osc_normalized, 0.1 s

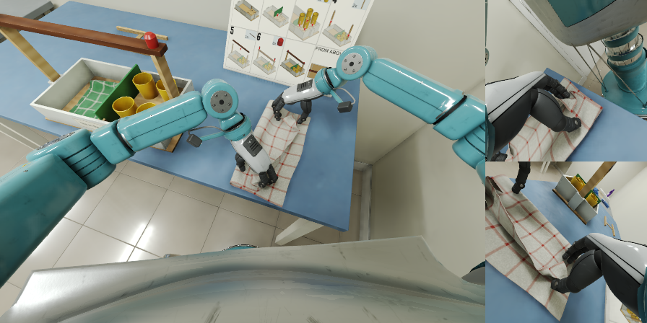R 535 -183 27, 0 0 -100, 35 94 0, 50, tips 15 14 125, 21 79 126, 4 79 125. L 352 -48 24, 0 1 -100, 67 74 0, 51, tips 15 -14 124, 21 -79 126, 4 -82 125. Base. Camera 146 -5 489, 47 -4 -88, -8 -100 0

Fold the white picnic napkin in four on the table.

[0.000, 0.000, 0.000, 0.000, 0.000, 0.000, -0.04, 0.000, 0.000, 0.000, 0.000, 0.000, 0.000, 0.000, 0.000, 0.000, 0.000, 0.000, 0.000, 0.000, 0.000, 0.000, -0.07, 0.000, 0.000, 0.000, 0.000, 0.000, 0.000, 0.000, 0.000, 0.000, 0.000, 0.000, 0.000]
